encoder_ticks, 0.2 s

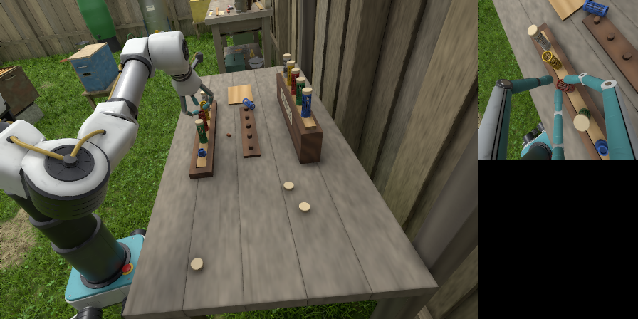R joints 50 24 -68 111 58 -69 150, 523 144 918, 12 57 -81, 29 -80 -52, 22, tips 0 -17 200, 15 9 200, -15 9 200. Torso joints 427. Base. Camera 517 -665 1316, 11 77 -63, 96 -24 -12
2613,2321,1276,3310,2705,1261,3751,22,0,-17,200,15,9,200,-15,9,200,427,0,0,2048

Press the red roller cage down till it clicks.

2753,2220,1187,3226,2760,1076,3650,13,0,-12,200,11,6,200,-10,6,200,427,0,0,2048
